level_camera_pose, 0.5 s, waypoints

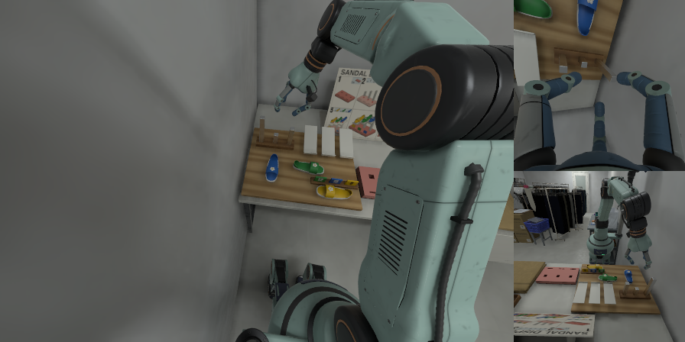R 103 399 512, -35 93 4, -85 -34 41, 60, tips 0 -38 146, 32 19 147, -32 19 146. Base. Camera 1465, 0 85 52, 100 0 0
R526600378465593504415466541060t500500500i500500500m500500500 B500500500

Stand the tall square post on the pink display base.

R506609390472596503405471513060
